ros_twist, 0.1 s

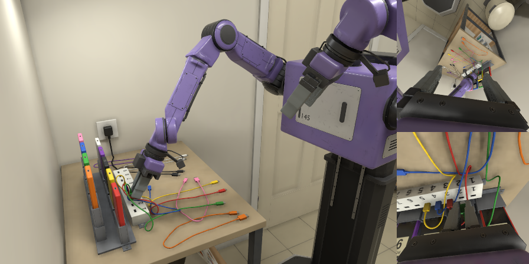R 644 -221 857, 52 -4 -86, 8 100 0, 15. L 349 100 1158, 17 -48 -86, 94 34 0, 94. Base. Camera 835 519 1343, -45 -81 -37, -87 50 -3

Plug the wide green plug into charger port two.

right_twist: {linear: {x: 0.000, y: 0.000, z: 0.000}, angular: {x: 0.00, y: 0.00, z: 0.00}}
right_gripper: {position: 0.000}
left_twist: {linear: {x: 0.000, y: 0.000, z: 0.000}, angular: {x: 0.00, y: 0.00, z: 0.00}}
left_gripper: {position: 0.094}
cmd_vel: {linear: {x: 0.000, y: 0.000}, angular: {z: 0.00}}
